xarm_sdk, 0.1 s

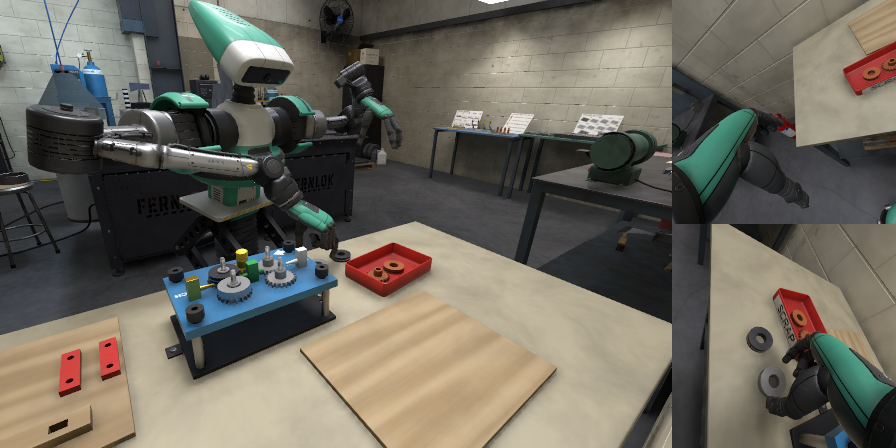R 422 -145 38, 1 0 -100, 85 53 0, 37, tips 15 11 125, 15 82 126, 6 44 74, -10 40 66, -22 39 60. L 379 228 252, 1 0 -100, -100 0 -1, 96, tips 15 12 123, 21 -106 124, 4 -106 125, -13 -107 122, -28 -104 102. Base. Camera 822 -707 383, -49 79 -36, 84 54 3
right.set_servo_cartesian([421.8, -144.6, 38.4, 179.7, 0.3, 122.1])
right.set_gripper_position(325)
right.move_thumb(15.4, 11.4, 124.6)
right.move_index(15.4, 82.2, 125.7)
right.move_middle(6.4, 43.9, 73.7)
right.move_ring(-9.9, 40.3, 65.8)
right.move_little(-21.5, 39.0, 59.7)
left.set_servo_cartesian([378.7, 228.1, 252.1, -179.6, 0.0, -90.0])
left.set_gripper_position(850)
left.move_thumb(15.0, 12.0, 123.1)
left.move_index(21.1, -105.7, 124.2)
left.move_middle(4.0, -106.2, 125.3)
left.move_ring(-12.6, -106.9, 121.5)
left.move_little(-28.2, -104.4, 102.2)
base.move(0.0, 0.0, 0.0)

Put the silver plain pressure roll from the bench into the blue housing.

right.set_servo_cartesian([422.1, -146.9, 21.5, 179.8, 0.3, 122.0])
right.set_gripper_position(327)
right.move_thumb(15.4, 11.4, 124.7)
right.move_index(15.4, 82.1, 125.7)
right.move_middle(6.4, 44.0, 73.6)
right.move_ring(-10.0, 40.2, 65.4)
right.move_little(-21.4, 38.7, 59.9)
left.set_servo_cartesian([378.5, 228.1, 252.2, -179.6, 0.0, -90.0])
